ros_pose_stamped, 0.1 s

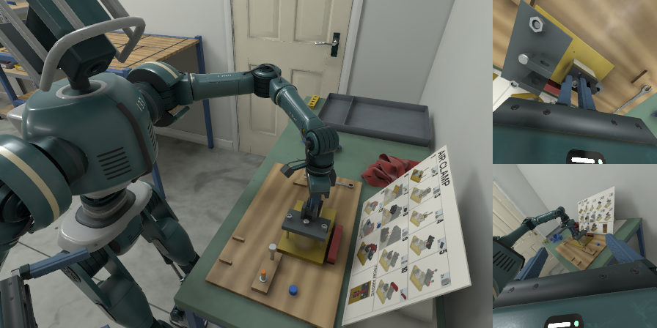R 293 -302 1149, 57 82 -7, 77 -57 -30, 110. L 525 194 952, 0 0 -100, -34 94 0, 13. Base. Camera 600 -424 1542, -33 73 -60, 92 39 -3
right_pose: {position: {x: 0.2931, y: -0.3020, z: 1.1488}, orientation: {x: -0.693, y: -0.235, z: -0.551, w: 0.402}}
right_gripper: {position: 0.1100}
left_pose: {position: {x: 0.5255, y: 0.1942, z: 0.9519}, orientation: {x: -0.174, y: 0.985, z: 0.000, w: 0.002}}
left_gripper: {position: 0.0127}
base: {forward: 0.0000, left: 0.0000, turn_left: 0.000}

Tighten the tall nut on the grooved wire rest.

right_pose: {position: {x: 0.2931, y: -0.3021, z: 1.1486}, orientation: {x: -0.693, y: -0.234, z: -0.551, w: 0.402}}
left_pose: {position: {x: 0.5254, y: 0.1935, z: 0.9519}, orientation: {x: -0.068, y: 0.998, z: 0.000, w: 0.002}}
left_gripper: {position: 0.0002}
base: {forward: 0.0001, left: 0.0000, turn_left: 0.000}
